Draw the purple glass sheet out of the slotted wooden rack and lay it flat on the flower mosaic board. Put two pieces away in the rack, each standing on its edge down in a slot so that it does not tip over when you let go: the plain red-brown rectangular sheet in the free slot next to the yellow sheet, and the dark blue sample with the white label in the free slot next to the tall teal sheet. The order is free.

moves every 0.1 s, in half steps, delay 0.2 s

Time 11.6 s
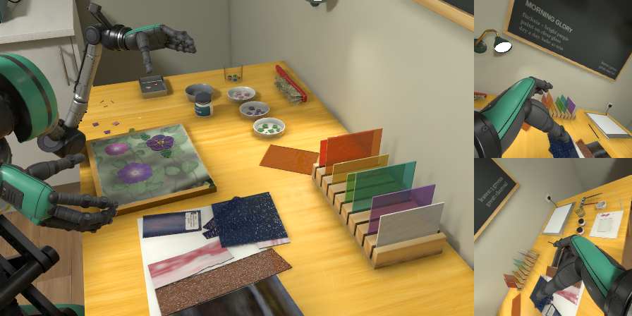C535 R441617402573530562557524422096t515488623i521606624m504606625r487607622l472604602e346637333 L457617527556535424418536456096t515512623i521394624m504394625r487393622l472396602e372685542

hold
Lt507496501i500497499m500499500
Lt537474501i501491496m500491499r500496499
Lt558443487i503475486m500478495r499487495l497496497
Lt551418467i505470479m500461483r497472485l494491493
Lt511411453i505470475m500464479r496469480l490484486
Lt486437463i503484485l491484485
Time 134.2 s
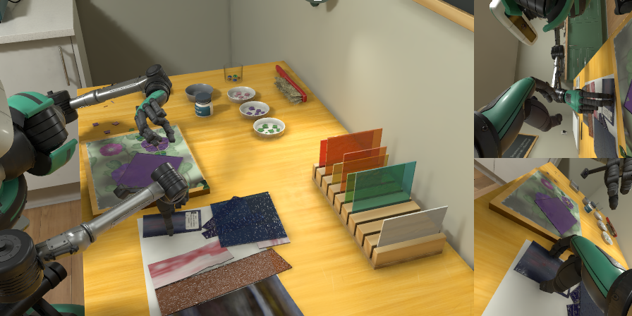C535 R455699473500600503484497599057t515504625i524575624m506577624r490540563l478539557e401653392 L452660503554546430558541571034t515477624i524429625m506429625r490460566l479461559e365671562

R500500500t501509500i500494500m500494500r500501498
Rt501510499i500493500m500493499r500501498l500500498
Rt500511499i500493500m500493499r500501498
Rt500512498i500492499m500491499r500501498l500501498
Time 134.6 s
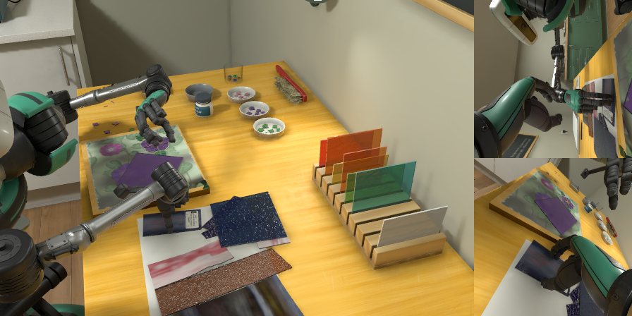C535 R455699473500600503484497599045t515511625i523571624m506573624r490541561l478541555e401652392 L452660503554546430558541571034t515477624i524429625m506429625r490460566l479461559e365671562

R500498500t500510498i500493499m500493499r500501498
Rt501508499m500495499r500501498l500501498
hold
Rt500509498i499492499m500493499r500500498
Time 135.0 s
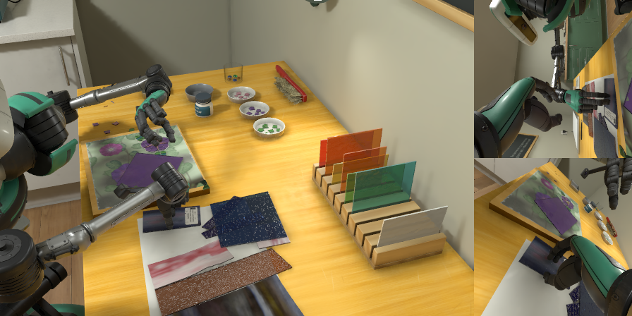C535 R455699473499600503484497599021t516525623i523560624m506562623r490542558l478541553e401652392 L452660503554546430558541571034t515477624i524429625m506429625r490460566l479461559e365671562

Rt500508498i499492499m500492499
Rt500508498i499492499m500492499
Rt499496503i501504502m500503503r500498510l501497508
Rt499496504i502502503m500501504
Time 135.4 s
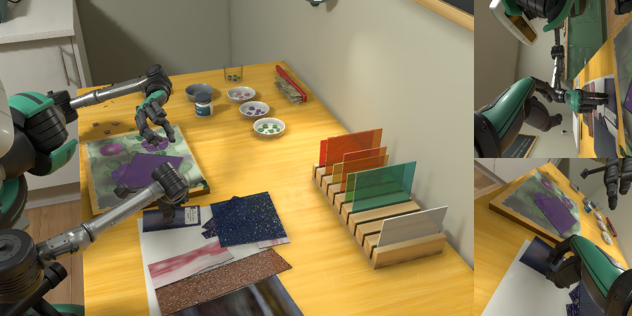C535 R455699473499600503484497599007t516533621i522554623m506556622r490543556l478542551e401652392 L452660503554546430558541571034t515477624i524429625m506429625r490460566l479461559e365671562

Rt499498503m500500503
Rt500504501i500497501m500496501
Rt500506500i500496500m500495500
Rt500506500
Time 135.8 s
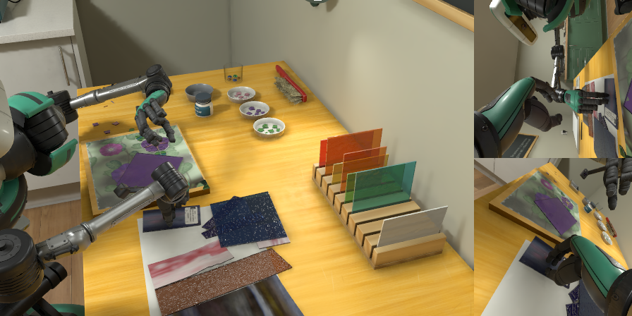C535 R455699473500600503484497599008t515532624i524555626m506556626r490540566l479539559e401652392 L452660503554546430558541571034t515477624i524429625m506429625r490460566l479461559e365671562

R500504500t500506500
Rt500505500
R498506501i499499499m500499499
Rt500508497i499496498m500496498r500500499l500501499
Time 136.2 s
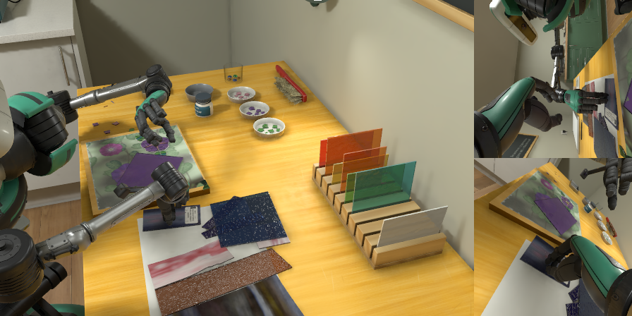C535 R455699473500600503484497599000t515538625i524551626m506551626r490541566l479539559e401652392 L452660503554546430558541571034t515477624i524429625m506429625r490460566l479461559e365671562

Rt501513494i498493497m500494496r500500497l500500498
Rt502517493i498492497m499492496l501500497
Rr500500497l501501497
R500504500r500500497l501501497
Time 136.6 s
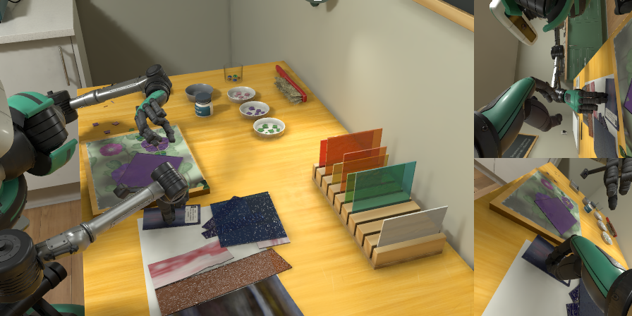C535 R455699473500600503484497599000t515542624i524550625m506550625r490541565l479539558e401652392 L452660503554546430558541571034t515477624i524429625m506429625r490460566l479461559e365671562

R501504496
R499506492r500500497l500500498
R500506487l500500498
R499506484r500500497l500500498
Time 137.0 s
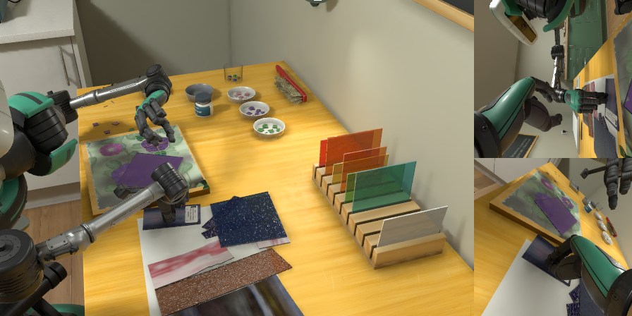C535 R455699473500600503484497599000t515543623i524549625m505549624r490541561l479540555e401653392 L452660503554546430558541571034t515477624i524429625m506429625r490460566l479461559e365671562

R500506481l500501498
R499506477r499501498
R499506477
R499506479r500501499l500501499
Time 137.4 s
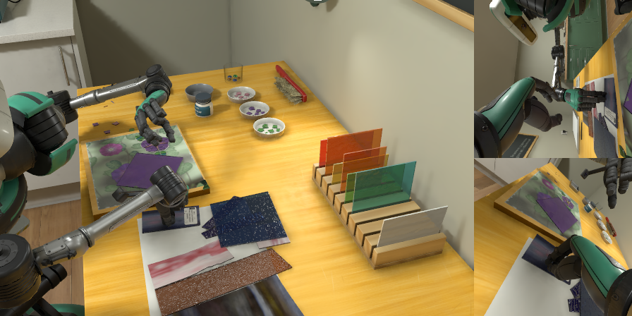C535 R455699470500600503484497599000t515544623i524549625m505549625r491540558l479540552e401653389 L452660503554546430558541571034t515477624i524429625m506429625r490460566l479461559e365671562

R501506485r500501499
R499506492
Rr500501499
Rr500501499
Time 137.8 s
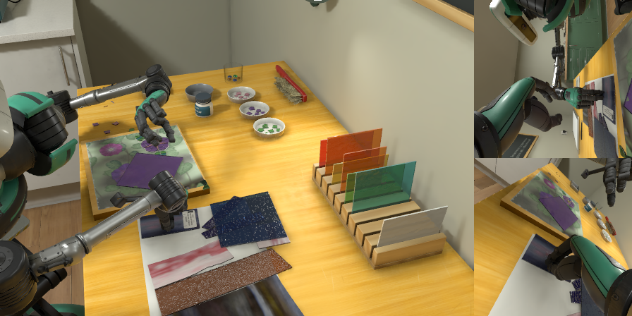C535 R455699466500600503484497599000t515544623i524549625m505549625r490542557l478541551e400653385 L452660503554546430558541571034t515477624i524429625m506429625r490460566l479461559e365671562

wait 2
R499502498t501508497i499498499m500499499r500500501l500500501
Rt500485503i502517503m502520503r500499502l501499503
R500498500t500459503i501543502m501543502r500498505l501498507
R499494503t500455502i501544502m501545501r500498508l500499505
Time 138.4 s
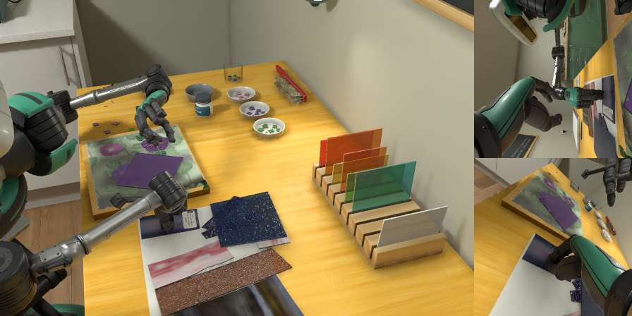C535 R455699465499600503484497599000t515543623i524551625m506553625r490542557l478541552e400653385 L452661503554546430558541571034t515477624i524429625m506429625r490460566l479461559e365671562

R496496508497498499500t500460498i498540497m500533499l500499503
R496494514497496499500t500481497i498519496m500517497l500500502
R496496518498496501500i499507498m500507498r500500502
R494498521496496501500m500502499l500500502
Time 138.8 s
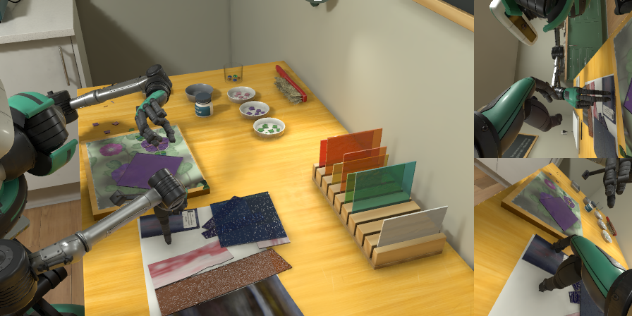C535 R454698466500600502483498599087t515496625i524599626m507597627r490540564l478540557e401652386 L452661503554546430558541571034t515477624i524429625m506429625r490460566l479461559e365672562

R494500521496496499500i500499500
R496500518497496499500i500499500
R497500511
R498498507500498500500
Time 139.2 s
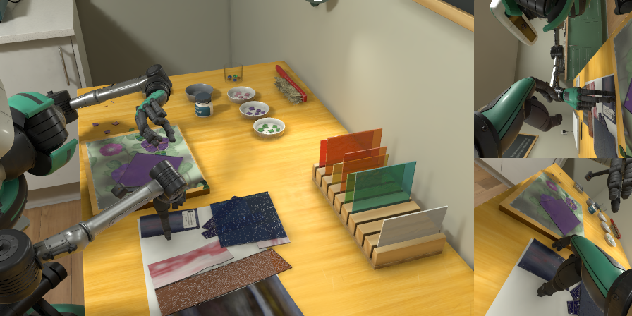C535 R453698471500600499480500598094t515493624i524602625m507601625r490540566l478540559e401651392 L452660503554546430558541571034t515477624i524429625m506429625r490460566l479461559e365671562

hold
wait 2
Rt500495499i500504499m500505500
hold
hold
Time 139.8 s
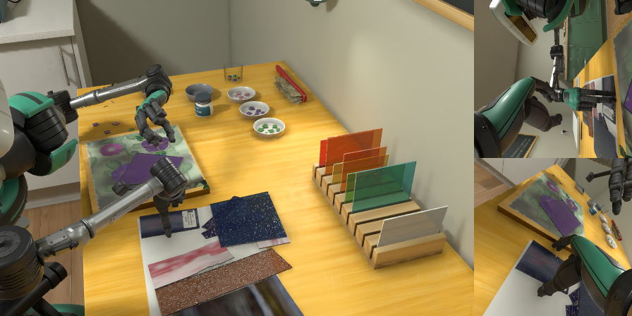C535 R453698472500600499479501598094t515493624i524601625m507601625r490540566l478540559e401651393 L452660503554546430558541571034t515477624i524429625m506429625r490460566l479461559e365671562

R500500500
Ri500501500
hold
hold
hold
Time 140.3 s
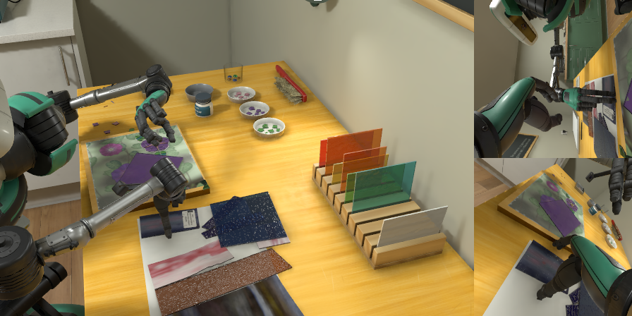C535 R453698472500600499479500598096t515488623i524606624m507606625r490540566l478540559e401651393 L452660503554546430558541571034t515477624i524429625m506429625r490460566l479461559e365671562

hold
Rt500506501i500495501m500495500
R499502503
R499504504502500499500t500505501i500495501m500495500
R497506505t500506502i500497501
R499504503502500499500t500500501i500499500
R499502503
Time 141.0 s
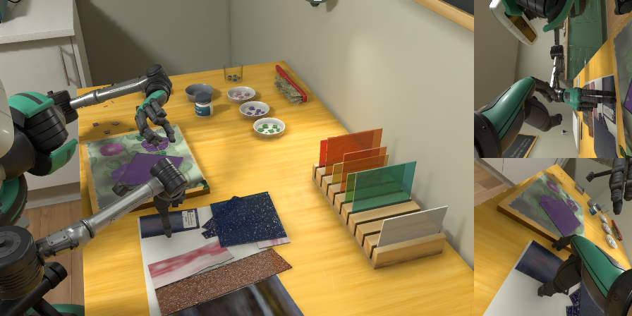C535 R453698472500600500479500598092t515493624i524601625m507601625r490540566l478540559e401651393 L452660503554546430558541571034t515477624i524429625m506429625r490460566l479461559e365671562

hold
hold
hold
R500500500
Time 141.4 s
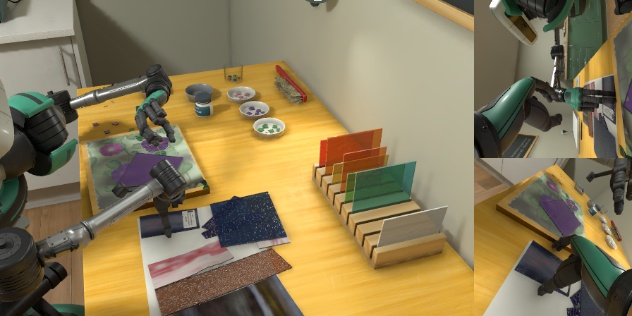C535 R453699473500600501479499598091t515494625i524600625m507600625r490540566l478540559e401652393 L452660503554546430558541571034t515477624i524429625m506429625r490460566l479461559e365671562

R500502500
hold
R500502500
R500504500
hold
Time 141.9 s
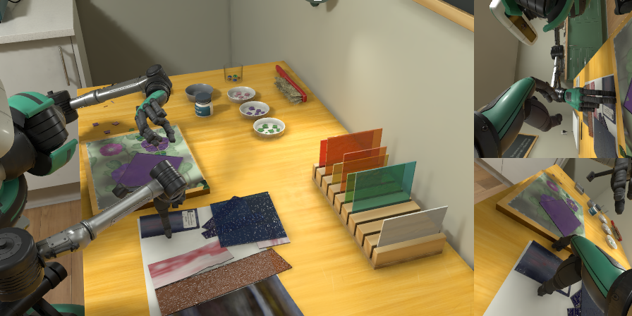C535 R453699473500600501479499598091t515494625i524600625m507600625r490540566l478540559e401652393 L452661503554546430558541571034t515477624i524429625m506429625r490460566l479461559e365671562

R500502500
R499504498
hold
R499502498t500501499
R500502500t501501499
hold
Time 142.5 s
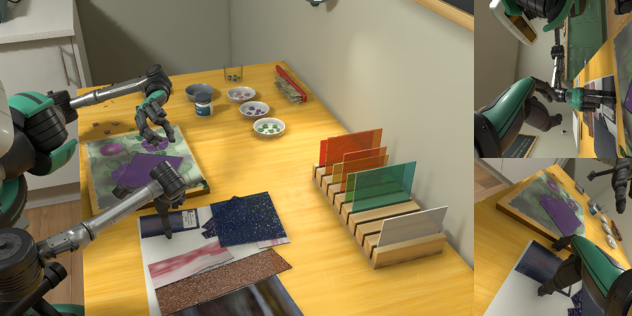C535 R453700473500600501479499598091t515493625i524600625m507600625r490540566l478540559e401652393 L452660503554546430558541571034t515477624i524429625m506429625r490460566l479461559e365671562

Rm499499501
hold
Rt500500501
R499502498499500498500
R499504498501500496500
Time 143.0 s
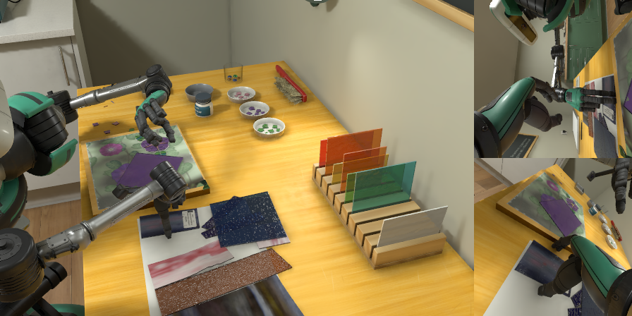C535 R453700473500600501479499598090t515494624i524600625m506600625r490540566l478540559e401652393 L452660503554546430558541571034t515477624i524429625m506429625r490460566l479461559e365671562

R499504498503500495500
Rt500499500
hold
hold
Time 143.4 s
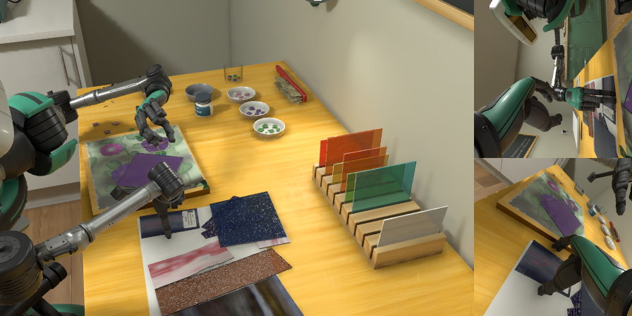C535 R453700473503600502479498598090t515494625i524600625m506600626r490540566l478540559e401653391 L452660503554546430558541571034t515477624i524429625m506429625r490460566l479461559e365671562

R501502497m501500499
hold
Rt500499499
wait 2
R500502500
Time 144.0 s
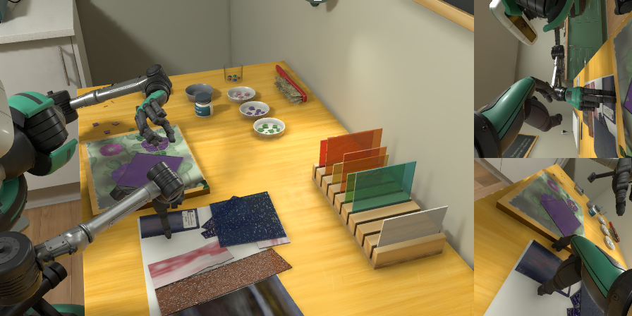C535 R453700473503600502479499598090t515494625i524600625m507599625r490540566l478540559e401653391 L452660503554546430558541571034t515477624i524429625m506429625r490460566l479461559e365671562

hold
Rt500507500i500494500m500494500
Rt500513500i500489500m500488500
Rt500514501i500488500m500487501
Rt500504501i500488500m500488501
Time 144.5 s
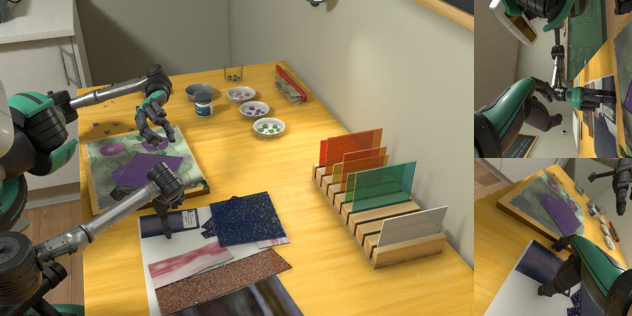C535 R453700473503600502479499598082t515497624i524594625m507594625r490540566l478540559e401653391 L452660503554546430558541571034t515477624i524429625m506429625r490460566l479461559e365671562

R499502503t500504500i500499500m500499500
Rt500509500i500499500m500499499r500500499
R500502500t500513500i500499500m500499499r500500497l501500498
R500500500
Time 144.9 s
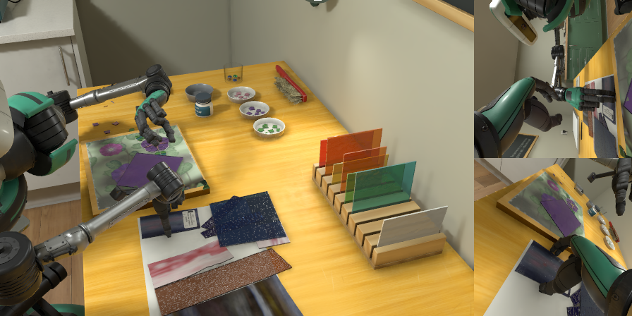C535 R453700473503600502479499598072t515499624i524587625m507586625r490540566l478540559e401653391 L452660503554546430558541571034t515477624i524429625m506429625r490460566l479461559e365671562

Rt501511501i500497500m500497500r500500497l501500497
Rt501509500i500496500m500496500r500500497
R500504500t501508500i500495500m500494500l500500498
R500502500t501509500i500495500r500501497l500500498
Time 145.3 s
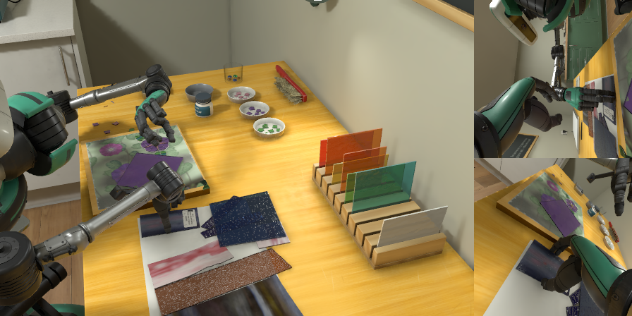C535 R453699473503600502479498598060t515510624i524584625m507586625r490540562l479540556e401652391 L452660503554546430558541571034t515477624i524429625m506429625r490460566l479461559e365671562

Rt501510500m499493500l500500498
Ri499496500m499493499r500501497l500501498
Rl500501498
Rr499501498l500501498
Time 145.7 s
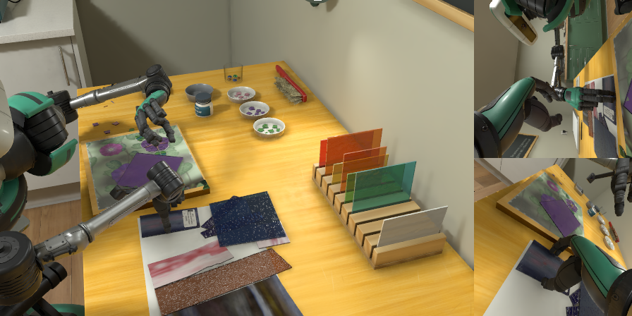C535 R453699473503600502479498598059t515510625i524583625m506585626r491541559l479540554e401652391 L452660503554546430558541571034t515477624i524429625m506429625r490460566l479461559e365671562

Ri500496500r499501498l500501498
R500500500
hold
R500498500
hold
R500496500
R500494500
R500494500
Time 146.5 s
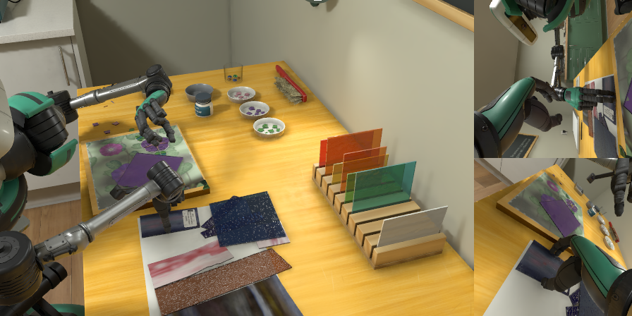C535 R453699473503600502479499598058t515510625i524583626m506585625r490542556l478541551e401652391 L452660503554546430558541571034t515477624i524429625m506429625r490460566l479461559e365671562

hold
hold
R500498500
R500496500499500498500
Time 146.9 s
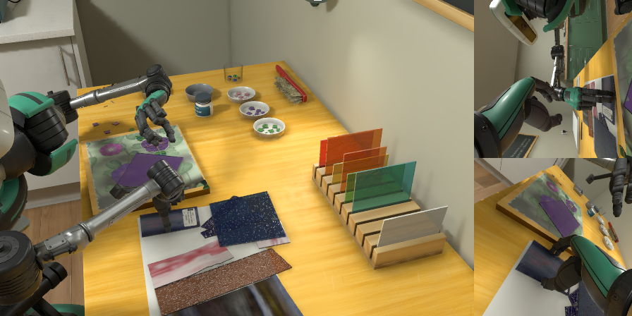C535 R453698473503600502479498598058t515510625i524583626m506585625r490542556l478541551e401652391 L452660503554546430558541571034t515477624i524429625m506429625r490460566l479461559e365671562

R501494502500496494500
R501492502503494489500
R503486501505490484500
R503484501506488479500
R503484503507486477500
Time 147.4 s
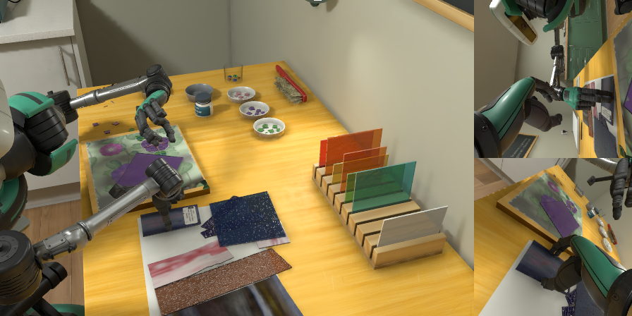C535 R453697473507600503477499597058t515510625i524583626m506585625r490542556l478541551e401651390 L452661503554546430558541571034t515477624i524429625m506429625r490460566l479461559e365671562

R503484503509486476500e497492478
R503486501510486478500e496486474
R500486500510486478500e496492474
R501488497511484477500e496506474
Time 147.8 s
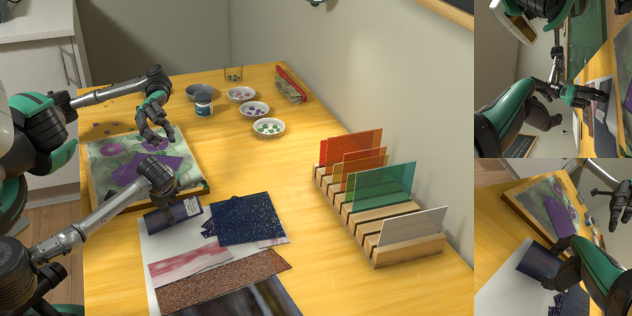C535 R455693474525596511465499594058t515510625i524583626m506585625r490542556l478541551e400649384 L452660503554546429558541571034t515477624i524429625m506429625r490460566l479461559e365671562

R501486497511484477500 L499500498
R501490497512486479500 L502502493
R501490497514486479500e493508473 L503504489
R501492496514486479500e493502473 L503508484
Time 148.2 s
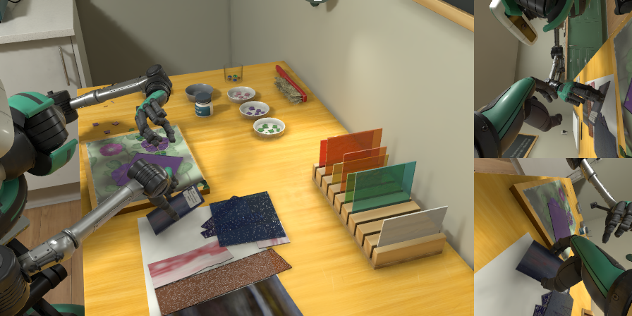C535 R456691474538590520456498590058t515510625i524583626m506585625r490542556l478541551e399650380 L452661503554546430558541571034t515477624i524429625m506429625r490460566l479461559e365671562

R501492496514486479500 L504510480
R501492496514486479500 L505510477
R500494494515486480500e491518478 L507510477
R502494493515486480500e491514478 L507510477
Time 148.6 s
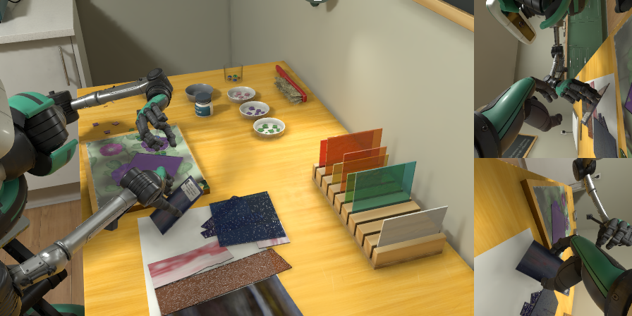C535 R457689474549580533446498584058t515510625i524583626m506585625r490542556l478541551e398652374 L453662499554546429558541571034t515477624i524429625m506429625r490460566l479461559e366672562

R502496493515486480500 L507510477
R501498491517486482500 L506512479
R501496491517486482500 L506512479
R501498491517484482500 L505510477
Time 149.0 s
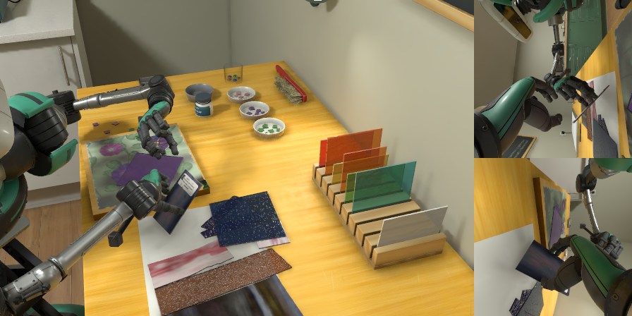C535 R457688473556568547437498578058t515510625i524583626m506585625r490542556l478541551e395657369 L455665494554546430558541571034t515477624i524429625m506429625r490460566l479461559e368672562

R503498491519484481500 L505508477
R503500491520486483500 L505508484
R503500491516488484500 L504506488
R503500491513490487500 L502502493
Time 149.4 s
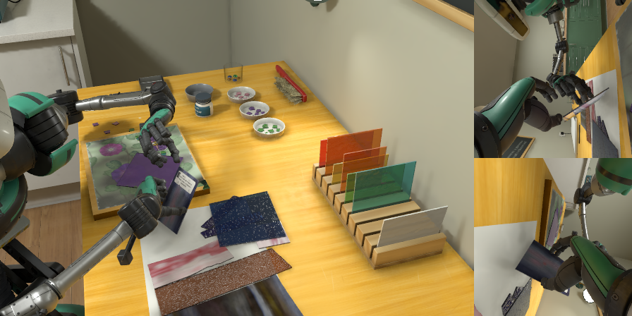C535 R458687472559553562428498570058t515510625i524583626m506585625r490542556l478541551e392667367 L456667490554546430558541571034t515477624i524429625m506429625r490460566l479461559e370671563

R502500493511492490500
L500500500
R500500500504498499500
hold
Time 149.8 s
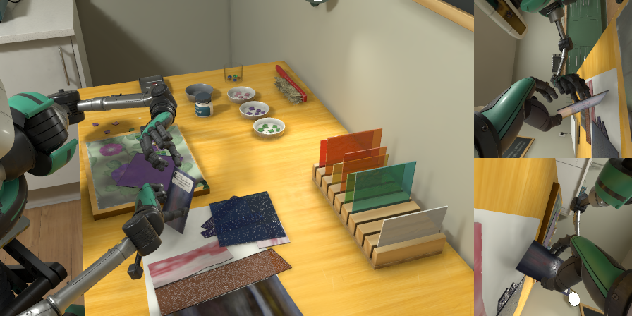C535 R458686470558540571423498564058t515510625i524583626m506585625r490542556l478541551e390674367 L457668488554546430558541571034t515477624i524429625m506429625r490460566l479461559e371671563

R500500500500500500500
hold
hold
L499500498
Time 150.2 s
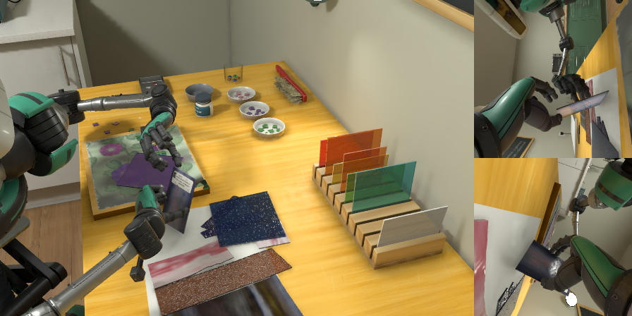C535 R459687470558538572422498563058t515510625i524583626m506585625r490542556l478541551e389675367 L457668488554546430558540571034t515477624i524429625m506429625r490460566l479461559e371671563

L503500497
L508502493
L513504489498502501500
L515506487
L516508484
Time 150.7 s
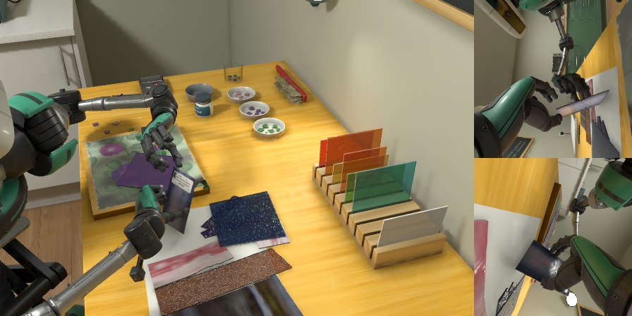C535 R459687470558538572423498563058t515510625i524583626m506585625r490542556l478541551e389675367 L458668487554546430558540571034t515477624i524429625m506429625r490460566l479461559e372671563

L514510485
L511510484
L511510484
L511510484
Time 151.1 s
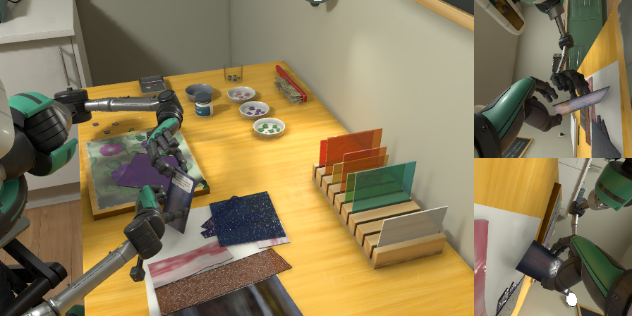C535 R459687470558538572423498563058t515510625i524583626m506585625r490542556l478541551e389675367 L462671483553545429558541570034t515477624i524429625m506429625r490460566l479461559e378670564

L511508484
L510508486
L506504492
L503502497
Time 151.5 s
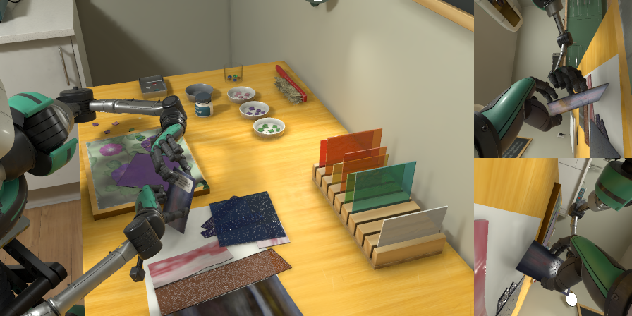C535 R459687470558538572423498563058t515510625i524583626m506585625r490542556l478541551e389675367 L464673480553545429558541570034t515477624i524429625m506429625r490460566l479461559e380670564

hold
hold
hold
Lt502489500i497506500m498506501
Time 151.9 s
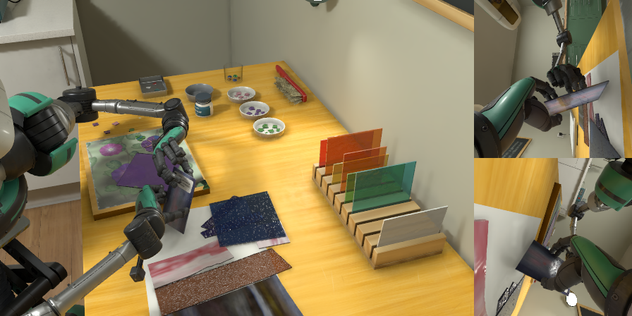C535 R459687470558538572423498563058t515510625i524583626m506585625r490542556l478541551e389675367 L465674479554545429558541570034t515477624i524429625m506429625r490460566l479461559e382670564

hold
Lm498507501
Li499506500m499508499
Li500506500m500506499
hold
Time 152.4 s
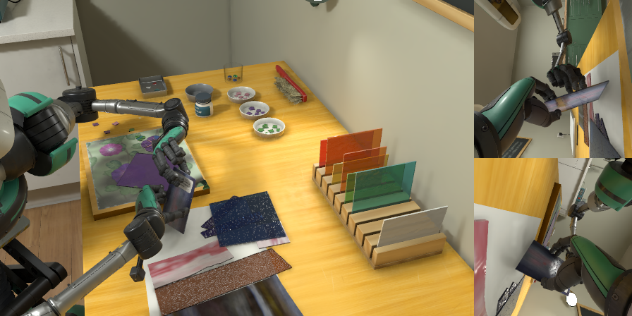C535 R459687470558538572423498563058t515510625i524583626m506585625r490542556l478541551e389675367 L465674479554545429558541570017t516467624i521435626m504435626r490460566l479461559e382670564

hold
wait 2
Lt501491499i500509498m500510497
hold
Li500509497
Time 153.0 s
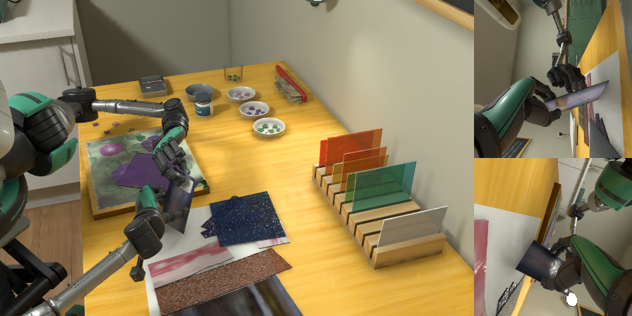C535 R459687470558538572423498563058t515510625i524583626m506585625r490542556l478541551e389675367 L465674479554545429558541570011t516466624i521440625m504441625r490460566l479461559e382670564

Lt500492499i499505498m500505497
Lt500487497i499508497m501507495
Lt500483495i499510496m501509494
Lt500479493i499511495m501510494
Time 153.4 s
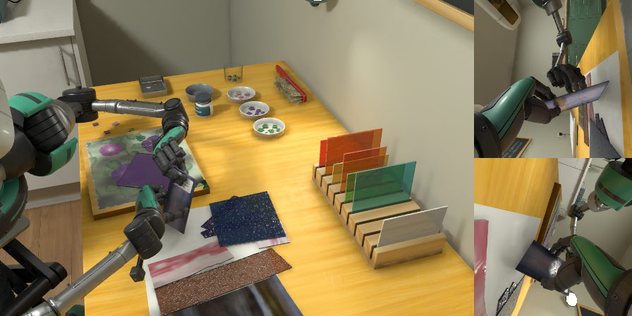C535 R459687470558538572423498563059t515510625i524583626m506585625r490542556l478541551e389675367 L465674479554545429558541570000t517462625i521448624m504448623r490460566l479461559e382670564

Lt501476490i499512494m500511493
Lt501475488
Lt500475488
hold
Lt501473486
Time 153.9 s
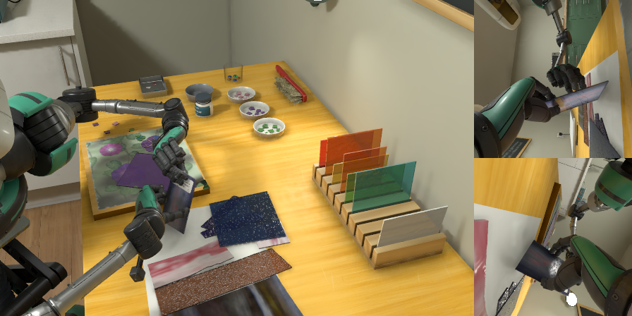C535 R459686470558538572423498563059t515510625i524582626m506585625r490542556l478541551e389675367 L465674479554546429558541570000t516461625i521448624m501448622r490460566l479461559e382670564

Lt500495499i503497501m503501500
Lt501483494i502502499m504499500r500500498l500500498
Lt502473488i500508496m503505497r500500497
Lt503470485i498513494m501509495l501500497
Lt502472486i497514494m500512494r500500497
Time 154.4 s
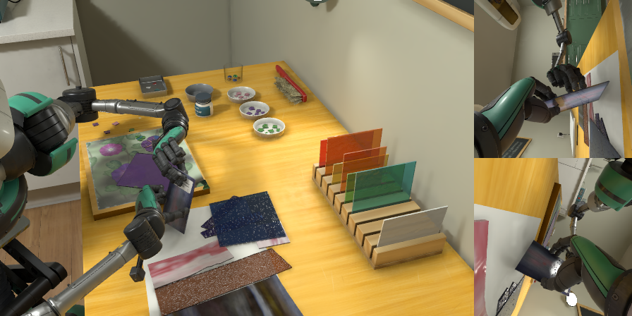C535 R459687470558538572423498563058t515510625i524582626m506585625r490542556l478541551e389675367 L465674479554545429558541570000t516459624i523446624m505445623r490460564l479461558e382670564

Lr500500497l501499498
Lt503473487l500500498
Lr500500497l500500498
hold
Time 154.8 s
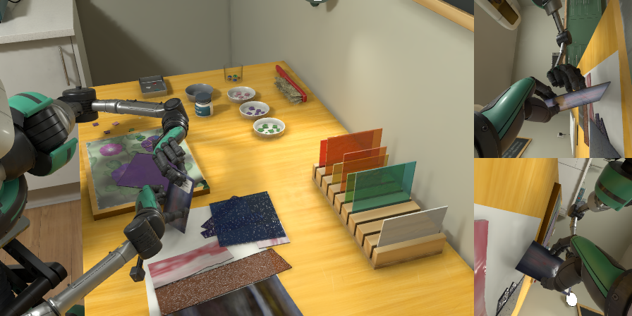C535 R459687470558538572423498563057t516511625i523580625m506586625r490542556l478541551e389675367 L465674479554545429558541570000t517458624i523446624m505445623r491460561l479460555e382670564

Lr500499497l500499498
hold
hold
Rt500509499r500501500 Lt504473486m500512493r499499498l500499498
Rt499502500i500505500m500498500r500500503l500500501
